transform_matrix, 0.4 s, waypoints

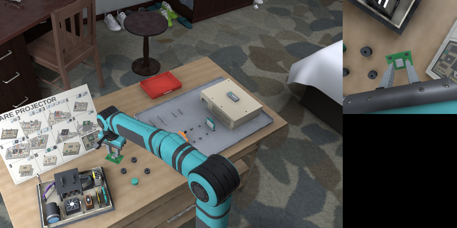R 644 -137 37, 0 0 -100, 98 18 0, 30. Camera -11 498 1216, 35 -60 -72, -83 -55 6
matrix: -0.176 0.984 -0.001 0.644 0.984 0.176 -0.001 -0.137 0.000 -0.001 -1.000 0.037; gripper: 0.030

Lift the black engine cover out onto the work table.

matrix: -0.385 0.923 -0.001 0.655 0.923 0.385 -0.001 -0.073 -0.001 -0.002 -1.000 0.097; gripper: 0.064
